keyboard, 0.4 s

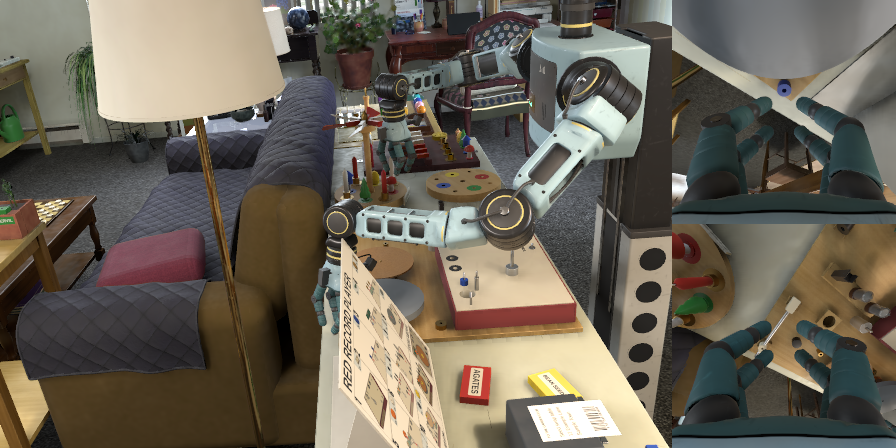R 111 590 1624, 0 100 0, 56 0 -83, 25, tips 18 -20 131, 19 21 131, -19 20 131, -19 -20 131. L -68 713 1079, -16 98 -12, 61 0 -79, 24, tips 19 20 131, 19 -20 131, -19 -20 131, -19 20 131. Base. Camera 772, -4 42 91, 100 10 0

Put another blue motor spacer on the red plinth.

L> f15 q1
